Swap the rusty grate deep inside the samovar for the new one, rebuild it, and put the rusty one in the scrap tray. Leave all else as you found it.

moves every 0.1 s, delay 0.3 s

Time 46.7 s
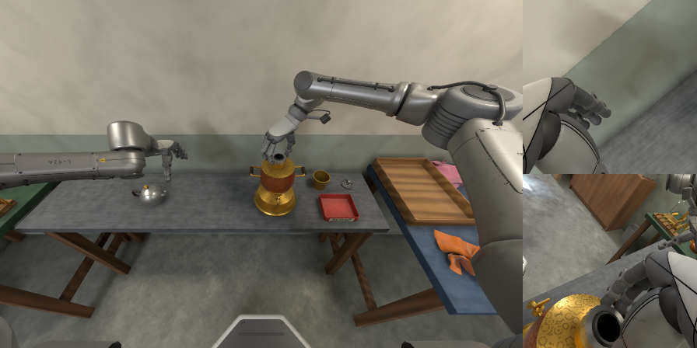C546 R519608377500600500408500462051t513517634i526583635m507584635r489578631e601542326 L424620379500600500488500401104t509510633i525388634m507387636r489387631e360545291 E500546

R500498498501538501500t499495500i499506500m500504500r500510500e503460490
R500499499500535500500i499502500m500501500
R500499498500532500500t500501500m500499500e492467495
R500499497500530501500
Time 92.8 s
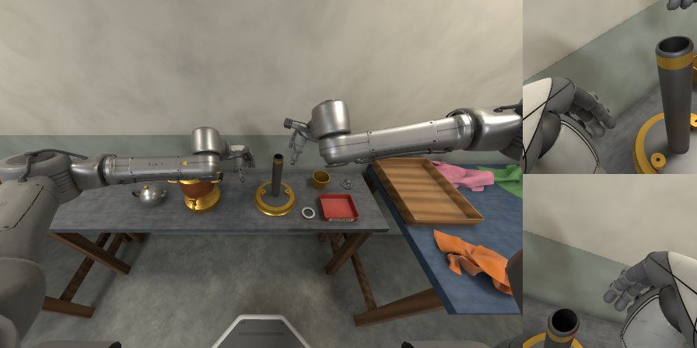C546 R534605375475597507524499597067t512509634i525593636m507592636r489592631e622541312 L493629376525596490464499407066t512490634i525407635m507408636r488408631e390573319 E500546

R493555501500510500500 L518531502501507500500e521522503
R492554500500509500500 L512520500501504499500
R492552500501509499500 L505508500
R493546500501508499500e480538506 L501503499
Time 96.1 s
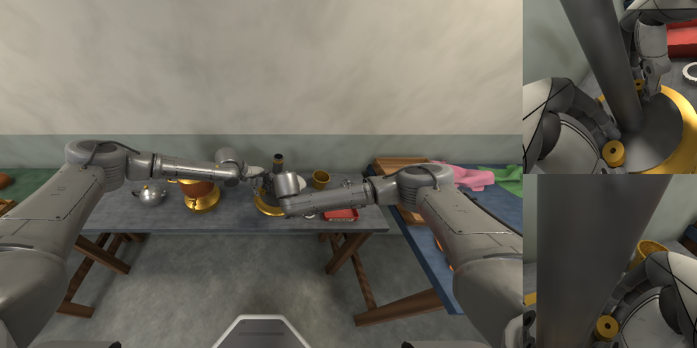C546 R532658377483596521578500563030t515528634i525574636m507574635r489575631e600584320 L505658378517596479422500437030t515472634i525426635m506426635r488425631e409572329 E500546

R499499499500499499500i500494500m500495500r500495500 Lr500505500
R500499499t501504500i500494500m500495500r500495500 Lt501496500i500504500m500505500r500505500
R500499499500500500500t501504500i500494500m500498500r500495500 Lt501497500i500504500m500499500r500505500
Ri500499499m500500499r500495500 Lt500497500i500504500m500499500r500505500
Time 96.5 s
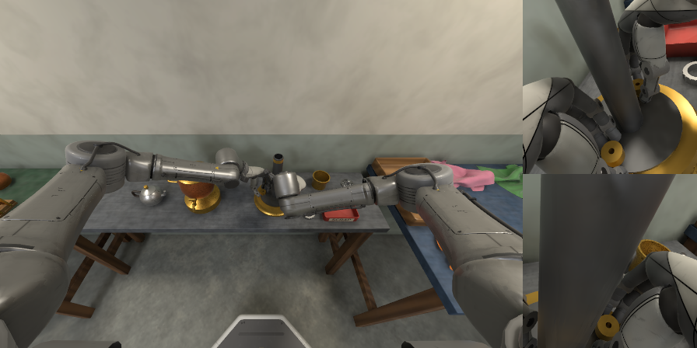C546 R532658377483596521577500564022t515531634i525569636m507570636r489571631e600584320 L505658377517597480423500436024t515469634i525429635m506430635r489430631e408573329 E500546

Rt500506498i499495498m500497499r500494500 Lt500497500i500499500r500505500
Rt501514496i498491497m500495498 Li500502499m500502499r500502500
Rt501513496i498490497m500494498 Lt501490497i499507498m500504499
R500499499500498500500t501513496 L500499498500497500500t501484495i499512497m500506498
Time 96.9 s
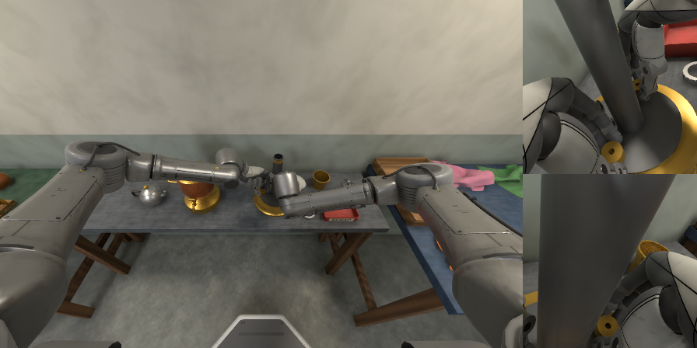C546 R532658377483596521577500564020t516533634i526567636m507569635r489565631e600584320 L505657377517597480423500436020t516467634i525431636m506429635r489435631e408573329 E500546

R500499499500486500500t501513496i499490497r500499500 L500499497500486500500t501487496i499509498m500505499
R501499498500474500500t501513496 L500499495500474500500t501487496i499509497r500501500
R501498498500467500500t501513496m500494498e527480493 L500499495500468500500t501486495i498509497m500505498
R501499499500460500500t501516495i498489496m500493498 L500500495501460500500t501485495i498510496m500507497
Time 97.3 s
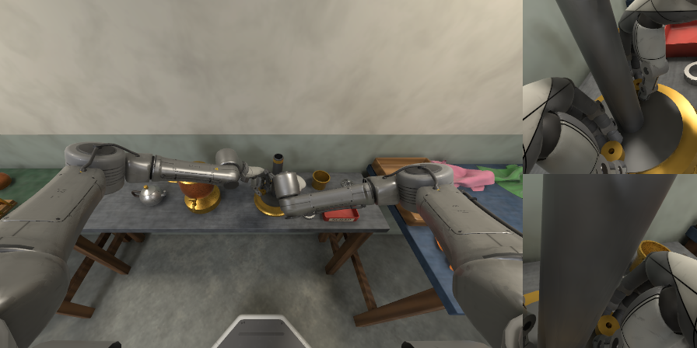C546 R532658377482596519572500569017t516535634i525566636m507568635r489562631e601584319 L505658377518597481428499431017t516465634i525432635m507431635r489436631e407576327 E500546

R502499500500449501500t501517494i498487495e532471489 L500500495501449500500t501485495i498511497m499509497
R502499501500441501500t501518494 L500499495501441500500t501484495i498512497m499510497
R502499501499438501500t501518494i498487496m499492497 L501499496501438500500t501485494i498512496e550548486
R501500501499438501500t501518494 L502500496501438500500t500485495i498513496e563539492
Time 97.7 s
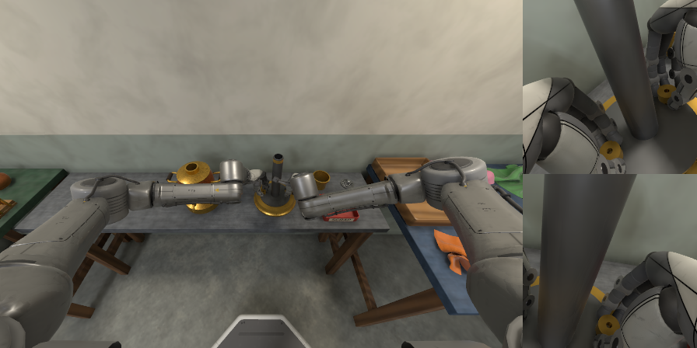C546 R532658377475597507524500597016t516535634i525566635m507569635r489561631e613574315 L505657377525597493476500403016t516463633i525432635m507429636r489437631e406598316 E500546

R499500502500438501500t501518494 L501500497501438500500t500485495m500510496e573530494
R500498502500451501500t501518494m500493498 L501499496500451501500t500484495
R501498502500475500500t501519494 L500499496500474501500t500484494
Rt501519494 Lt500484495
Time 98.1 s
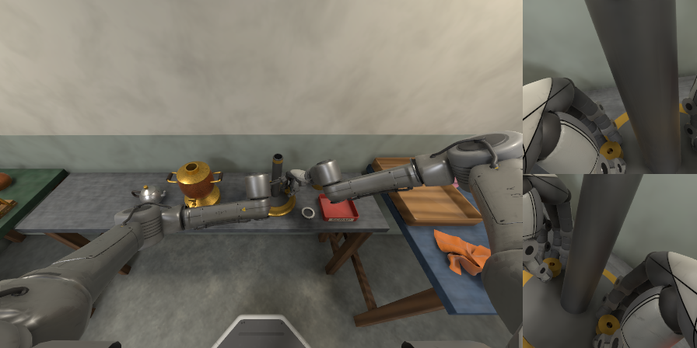C546 R532658377479596484441500581015t516535634i525565635m506568634r489561631e612557320 L505657377522596516559500419015t516463633i525433635m506430636r489437631e428615311 E500546

R500498500t501519494 L499499496500499501500t500484495
Rt501519494 Lt500484495
Rt501518494 L499499499500500500500t500484494
Rt501518494 Lt500484494
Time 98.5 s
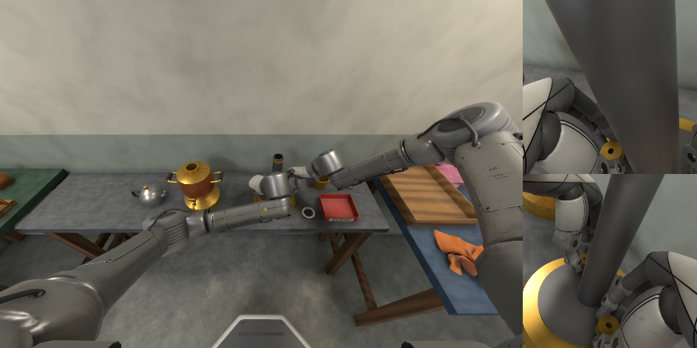C546 R532658377482596480425500566016t516535634i526565636m506568635r489561631e606551324 L506657377518596521575500434015t516463633i525433636m506430636r489437631e437617310 E500546

Rt501518494 Lt500484494
Rt501518493 Lt500483494i499511496
Rt501518494 L499499499500500500500t500483494
Rt501518494 Lt500483494
Rt501518494 Lt500483494i498510496
Rt500518494 Lt500483494
Rt500518494 Lt500483494
Rt500518494 Lt500483494
Rt500518494 Lt500483494
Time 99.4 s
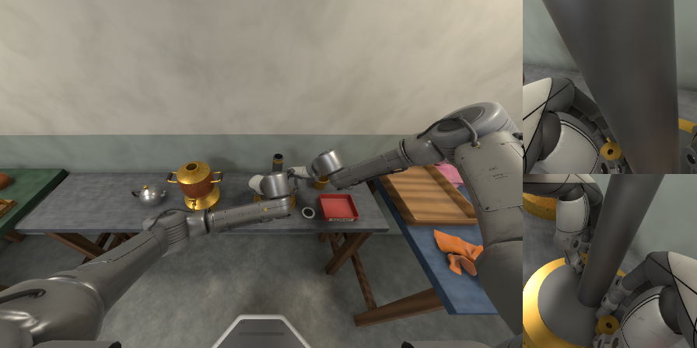C546 R532658377482596480425500566016t516535634i526565636m506568635r489561631e605552324 L506657378518596521576501435015t516464633i525434635m506431635r489437631e438617310 E500546

Rt500518494 Lt500483494
Rt500515495i498490496m500494498 Lt500487495i499508497m500507497
R501499500t500506499i499496499m500498500 L499499498t500495499i499503499m500503499
R501499500500501500500t500499500i500501500m500501500 L500499496499501501500t500501500i500499500m500499500
R501499499500502500500r500501500 L500499496499502501500r500499500
R501499499500506499500t500499500m500501500r500502500 L499499497500505500500t500501500r500498500
R500500498500524499500i500500499 L498499498500523500500t500501500i500501500m500500499
R499501496500544500500t500497500i500502500m500502500r500503500 L497499499500545500500t500503500i500499500m500498500r500497500e444483506
R500500494500557500500t499494500i500507500m500506500r500507500e532558470 L497499499499558500500t499506500i499496499m500496499r500494500
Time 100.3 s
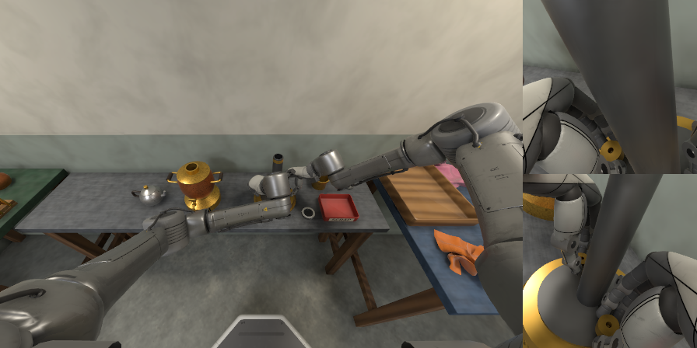C546 R532658377482596480427500568020t516533634i526568636m507570636r489562631e606552323 L506657377517596520573501432019t516465634i526431636m507428636r489436631e437617310 E500546

R501499496500561500500t499495500i499507500m500506500r500510500e510554481 L496499500499561499500i499496499m500496500r500491500
R499499498501561500500r500509500e488546496 L496499502499561499500t499504501i499496500m500498500
R496500497501559500500i499501500m499500500 L496499502499560499500i500499500m500500501
R496500497501551499500m500498500e465533511 L498497502499551498500m500501500
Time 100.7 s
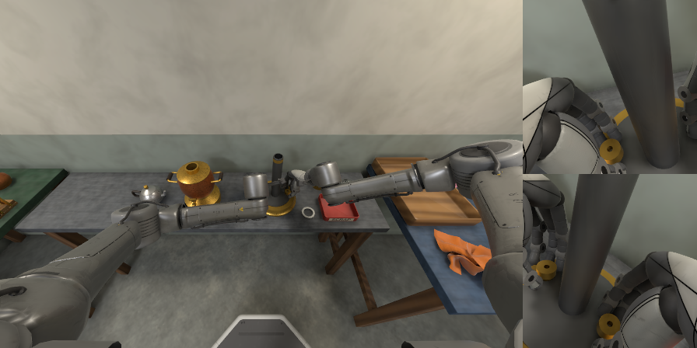C546 R532658377474596496490501599030t515528634i526573636m507575635r489569631e618570313 L505658377525597503511500401028t515470634i525427635m506425635r489430631e413607314 E500546

R497499498501542499500e464525512 L499497502499541498500i500501500m500500501
R499499499501536499500 L501498502499535499500
R499500498500529499500m500499500 L500497502500528499500e517445527
R498499498500516499500 L500497502500516499500
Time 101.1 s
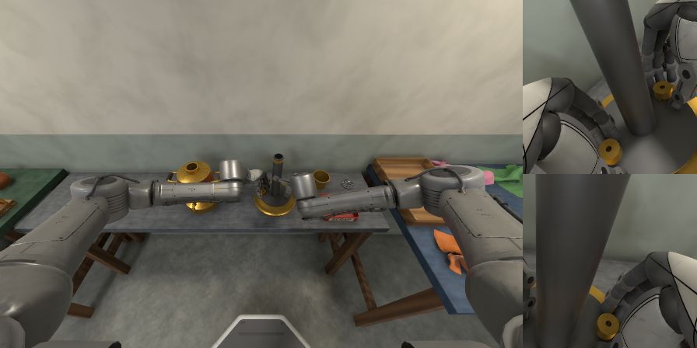C546 R532658377478596515558500581031t515527634i525574636m506575635r489574631e608584316 L505658377520597485442499419030t515472635i525426635m506426635r489426631e405586322 E500546

Lr500498500
R499499499500501499500 Lr500499500
hold
hold
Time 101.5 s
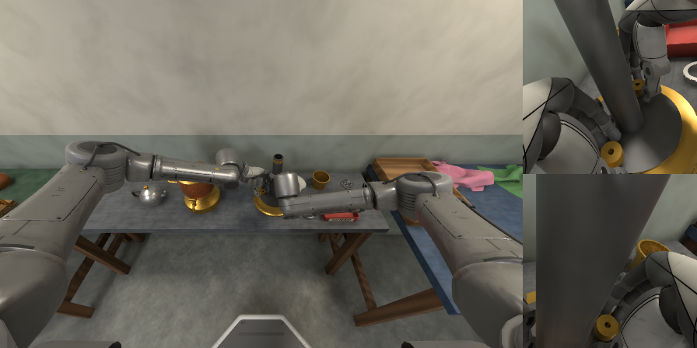C546 R532658377483596521577500563031t515527634i525574636m507574635r489574631e600589317 L505658377516596480423500437030t515472635i525426635m506426636r489426631e408572329 E500546

Rt500502500i500496500m500497500r500497500 L499499499t501496500i500502500m500503500r500502500
R500499500500499500500t501504500i500494500m500495500r500495500 L499499499500499499500t501494500i500504500m500506500r500505500
Rt501504500i500494500m500495500r500495500 Li500505500
Rt501504500i500494500m500495500r500495500 Lt501495500i500505500m500506500r500505500
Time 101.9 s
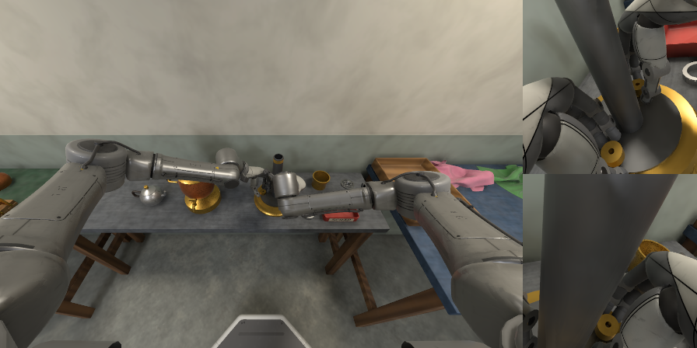C546 R532658377484597520578500563030t515527634i525573636m506573635r489574631e600589318 L505658377516596479423500436029t515471635i525427635m506426636r488426631e409572329 E500546

Rt501503501i500494500m500500499r500495500 Lt501495500i500505500m500501500r500505500
Rt501503500i500498499m500500499r500495500 Lt500497499i500501500m500502499r500506500
Rt501504500r500495500 L500499498t501491497i499504498m500503498
Rt500504499i499495499m500498500r500495500 Lt501485495i499507497m500505498
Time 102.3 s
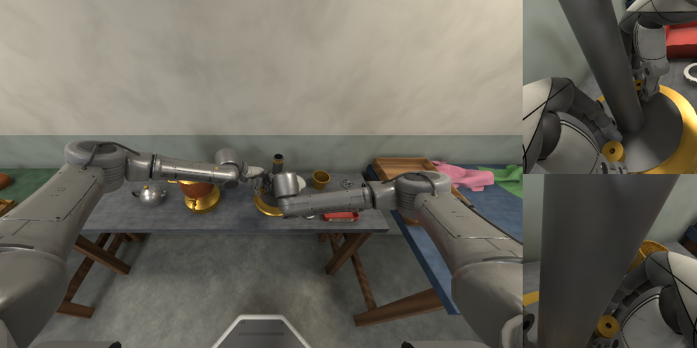C546 R532658377484597520577500564020t516532634i525567636m507569636r489567631e600589318 L505658377517596479423500436019t516466635i525431636m506431636r489432631e408572329 E500546

Rt501509497i499490498m500496499 Lt501484495i499508497m500506498
R500498499501498500500t501510497m500495499 L500499498501498500500t501485495i499509498r500501500
R500499499501487500500t500510497 L501499496500488500500t501485495e491528488
R501499499500475500500t500509497e523484496 L500499496500475500500t501485495i499508498e487552476
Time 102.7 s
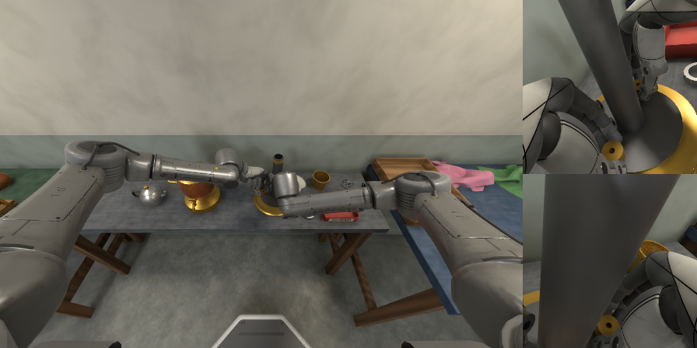C546 R532658377484597520577500564018t516534634i525566636m507569635r489561631e600589318 L505658377517596479423500436017t516465634i525432635m506431636r489436631e408572329 E500546

R501498498500468501500t500509497 L499499496500468500500t501486496e491559472
R501498499500461501500t500510497 L499499495500461500500t501487496m500508497e501557472
R502499500499451500500t501512497i498491497m500495499 L500500495500451500500t501487496e516558474
R502499501499442500500t501513496i498489496m500494498 L501499495501442500500t500488496e534556478
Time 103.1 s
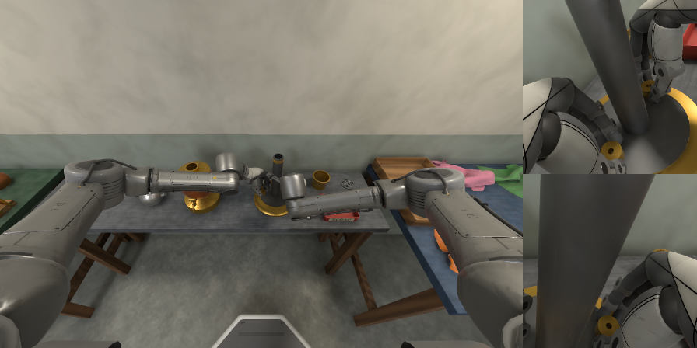C546 R532658377478596515556499583017t516534634i525565636m507569635r489560631e607583316 L505657377522596485444500417016t516464634i525432635m507430636r489437631e404588321 E500546

R502499501499439501500t501514496 L502499496501439500500t500488496e550549484
R501500501500438501500t501514496 L502499497501438500500t500488496e564539490
R499500502500438502500t501514496 L502499497500438500500t500488496
R500498503500449501500t501513496 L501499497500449501500t501487496e563514500
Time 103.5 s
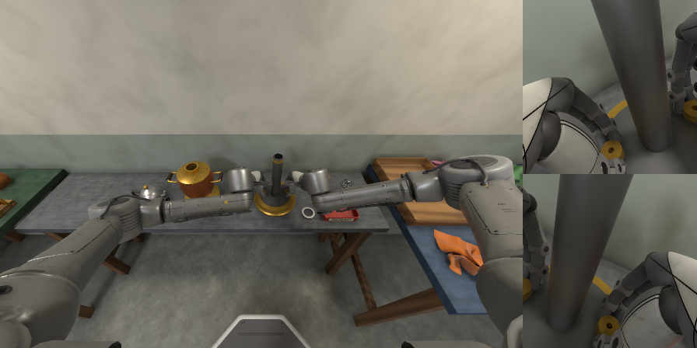C546 R532658377475597495483501599016t516535634i525565636m507568635r489560631e617569314 L505657377527596504516500401016t516463634i525432635m507430636r489437631e414610312 E500546

R501497502500472500500t501514496m500496499 L500499497500471501500t501487496
Rt501514496 Lt501487496
Rt501514496 Lt500488496i499506498m499507497
Rt501514496i498490497 Lt501487496i499507498
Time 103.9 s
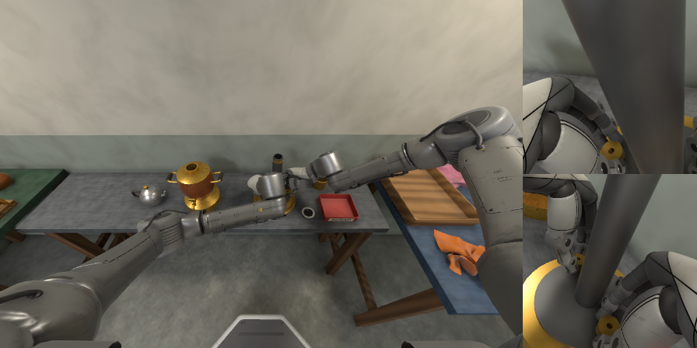C546 R532658377482596480425500566016t516534634i525564636m507568635r489560631e605551324 L505657377519596520575499433016t516464634i525433635m507430636r489437631e436618310 E500546

Rt500507498i499494498m500497499 Lt500493498i499504499m500504499
R501498500500501500500t500501500i500499500m500499500 L500499498500501501500t500499500i500501500m501501500
R502498500500502500500t500499500i500500499m500501500r500501500 L500499498500502500500t500501500i500499500m501500500r500499500
R501499500500503500500t500499500 L500499498500503500500m500499500
R500500499500514500500t500499499i499500499r500502500 L499499498500513500500t500501500i500499500r500498500
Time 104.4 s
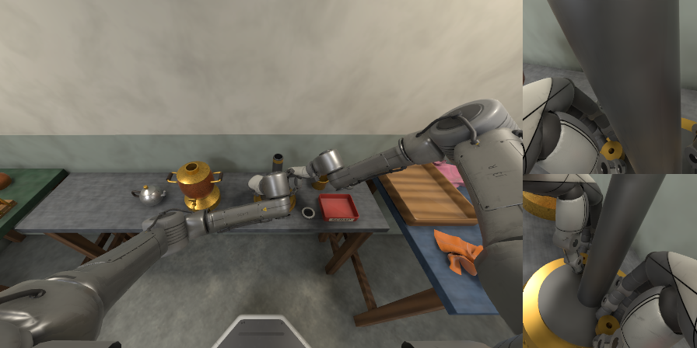C546 R532658377483596480424500565017t516535634i525565636m507569635r489560631e605550324 L505657377518596521576500434017t516464634i525432635m507430636r489437631e437617310 E500546

R499501497500535500500t500499500i499500500m500500499r500502500e535539476 L498499499500534500500t500501500m500499500r500498500e456486506
R500500495500552499500t499496500i500504500m500504500r500505500 L497499500500552500500t499505500i500496499m500496499r500495500
R501499496500560500500t499494500i500509500m500506500r500509500 L496499500499560500500t499506500i499495499r500492500e434466508
R500498497501561500500t499496500m500506500r500511500 L496499501499561499500m499497499r500492500e443458511
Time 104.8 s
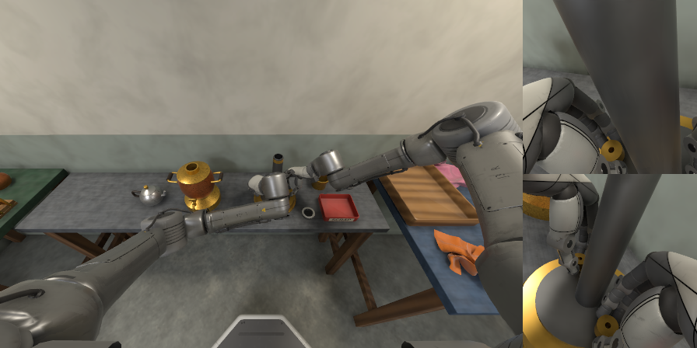C546 R532658377480596482434500575020t516533634i525567636m507570635r489562631e612557320 L506657377520596518566500425021t516466634i526430636m507428636r489436631e429616311 E500546

R498499497501561500500i499505500m500502500 L496499502499561499500i499499500m499500499r500494500e455448517
R496500497501556500500i499500500m500499500 L497498502500556498500t500501500m500502500e472444522
R497499498501546499500i500498500m500497501 L498497503500545498500t500501500
R498499498501537499500m500498500 L500497503500537498500m500501501
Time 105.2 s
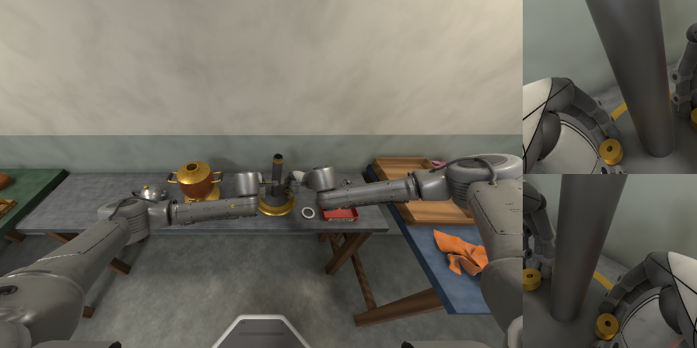C546 R532658377473596502511501599032t515528634i525575636m507576635r489572631e615578313 L505658377525597497489500401031t515471634i525425635m507424635r488427631e407599317 E500546

R498499499500533499500e467519510 L501497502499533499500
R498500498500524499500 L500496502500523499500
L499497502
R499500499 L499499500500502500500
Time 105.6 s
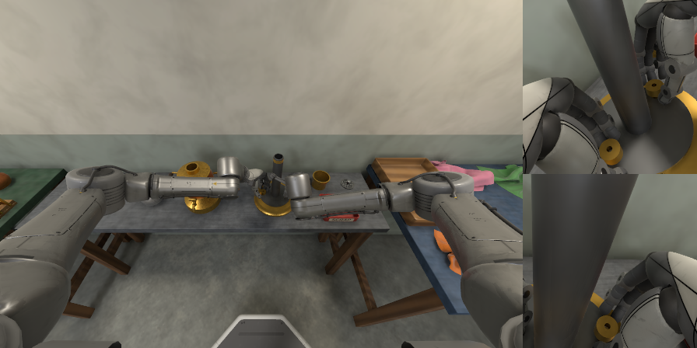C546 R532658377479596517562500578031t515528634i525574636m507574636r489574631e607587315 L505658377520597484437500422030t515472634i525426635m507427635r488425631e405583323 E500546

L500498499
hold
hold
hold
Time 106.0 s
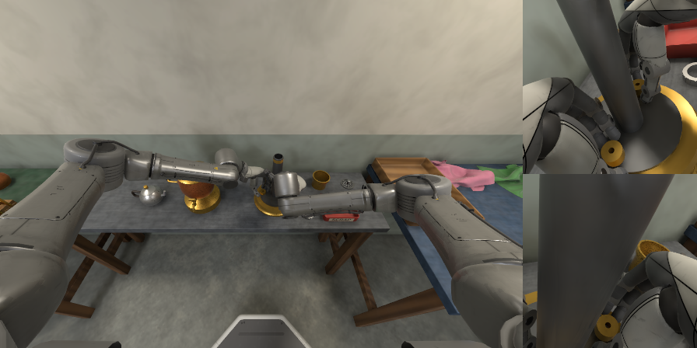C546 R532658377483596521577500563030t515528634i525574636m507574635r489574631e600590317 L505657377517596480423501437030t515472634i525426635m506426636r488426631e409571329 E500546

Rt500501500i500497500m500498500r500497500 Lt500498501m500503500r500502500
R501499499t501504500i500494500m500496500r500495500 L500499499500499501500t501496501i500503501m500505500r500505500
Rm500496500r500495500 Lt501495500m500506500
Ri500494499m500496500r500495500 Lt501494500i500504501m500506500r500505500
Rt500503500i500494499m500495500r500495500 Lt501494500i500506500m500501500r500505500
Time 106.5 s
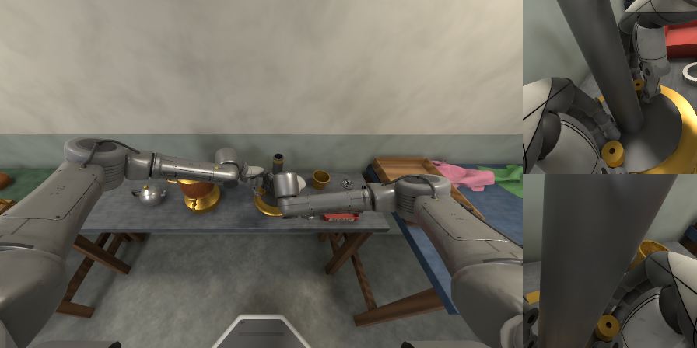C546 R532658377483596521577500564027t515529634i525571636m507572635r489572631e600590317 L505657378517596480423500436027t515471635i525426635m506429636r488428631e409571329 E500546

Ri500499500r500495500 L500500498t501495500i500507500r500505500
Rt500503500m500501500r500495500 Lt500500499i500507499r500505500
Ri499498499m500499499 Lt501494498i500504499m500504499r500505500
Rt500508498i499493498m500497499 Lt501488496i499506497m500506498
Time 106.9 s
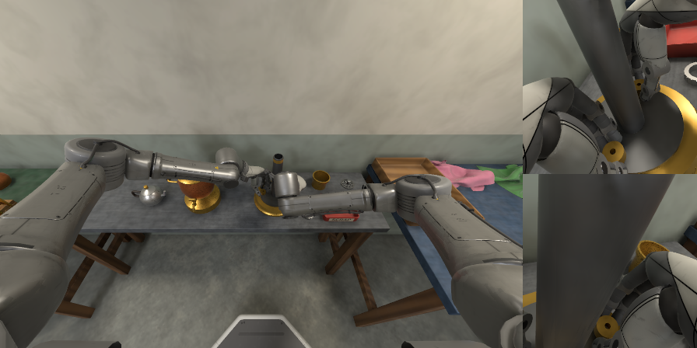C546 R532658377483596521577500564020t516532634i525567636m507568636r489566631e600590316 L505657378517597480423500436019t516467635i525431636m506431636r489434631e409571329 E500546

R500499499500498500500t501513496i499490497m499494498 L500500498500498500500t502482495i499509497m500507498
R500499499500487500500t500509497i499493498m499496499 L500500496499488500500t502482495i499510497e492526489
R500499499500475501500t500508498 L500500495500476500500t502482495e486550477
R501498499500469501500t500508498 L499500495500469500500t502483495e489558472
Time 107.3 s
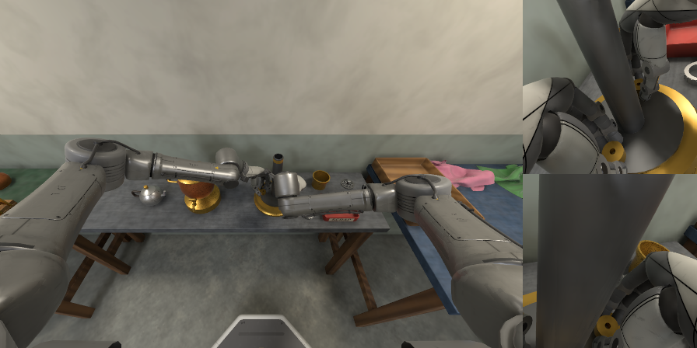C546 R532658377483596520577500564018t516534634i525566635m507568635r489562631e601590316 L505657378517596480424500435017t516466634i525432636m506432636r489439631e408572329 E500546

R501498499500464501500t500509497i499493498m501496498 L500500495501463500500t501484495m500508497e499557473
R502499500500453500500t500511497 L501500495501452500500t501485495m500510496e514558474
R502499500500443500500t500512496i499491497m500495498 L501500495501443500500t501485495e531557478
R502499501500439501500t500511496 L502500495501439500500t501486495e548550484
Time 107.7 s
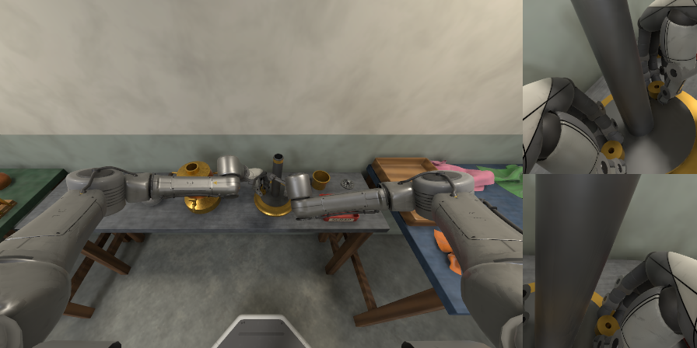C546 R532658377476596512545500589017t516534634i525566635m506568635r489562631e611583314 L505657377523597488455499411016t516464634i526433636m507430636r489439631e404592319 E500546

R501500501499439501500t500511496m500494498 L503500496501439500500t501486495e561541490
R499500502499440501500t499510497 L502499497501440500500t501486495e570531493
R499498503500448501500t499510497 L502499497500447500500t501485496e565516499
R500497502500470501500t499511497 L501499498500468501500t502485496m499509497
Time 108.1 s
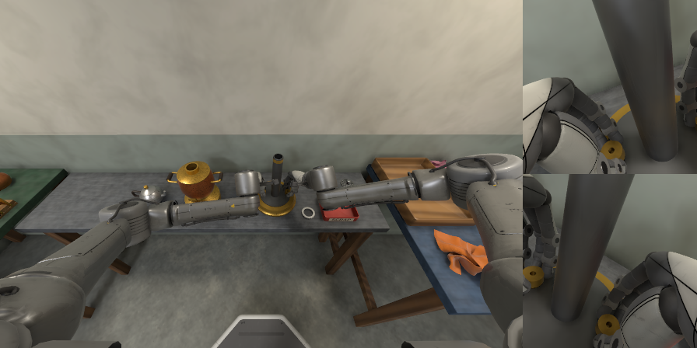C546 R532658377476597490464500593016t516535633i526566635m506568634r489562631e617566314 L505657377525596509535500406016t516464634i526433636m507431636r489439631e420612312 E500546

R500497501500490500500t499511497i498493498m500495499 L500499498500488501500t502485496
Rt499512497 Lt502484495
Rt499512497
R501498500t499507498i499494498m500496499 Lt501490497i499506498m500506498
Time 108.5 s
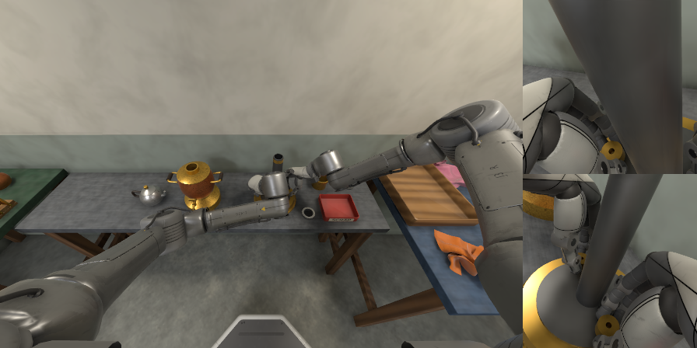C546 R533658377482596480425499566017t516534633i525566635m506568635r489562631e605550324 L505657377518596520575500434016t516464634i526433636m507431636r489439631e437617311 E500546

Rt500501499i500498499m500499499 L500499498t500498500i500501500m500502500
R501498499500502500500t500499500i501500500m500500499 L501499498500501500500t500501500i500499500m500499500
R501498499500503500500t500499500r500501500 L501499498500502500500r500499500
R500499499500509500500t500499500i499500500m500501500r500502500 L500500498500510500500t500501500r500498500
R499501497500528499500t500498500i499500499e532536478 L498500499500529500500t500501500i500500499m500500499e463489505
